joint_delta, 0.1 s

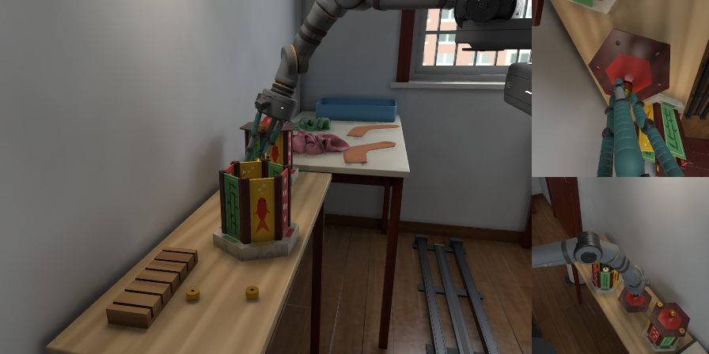R joints 16 7 72 69 28 34 -1, 731 -171 891, 34 17 -93, -81 -45 -38, 30. Torso joints 893. Base. Camera 393 907 1214, 26 -91 -31, -96 -27 -1

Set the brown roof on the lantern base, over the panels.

R486507403565451526555489 B500500500
